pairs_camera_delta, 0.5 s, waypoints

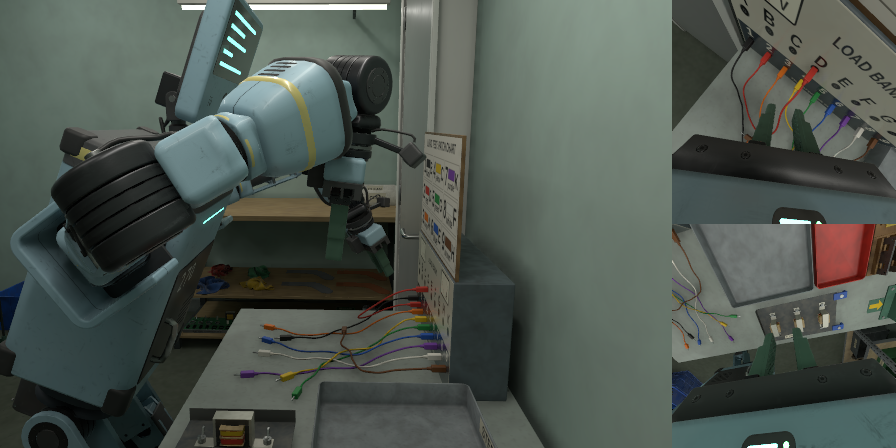R -2 31 662, -12 97 20, -1 20 -98, 25. L 114 105 1189, 46 82 35, 40 16 -90, 25. Base. Camera 508, 0 -98 -19

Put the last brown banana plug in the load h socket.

R: position x=+0 y=+0 z=+0 | L: position x=-84 y=+5 z=+4 rotation rx=+0.5 ry=-51.8 rz=-9.2 | base forward=+0 left=+0 turn_left=+0.0
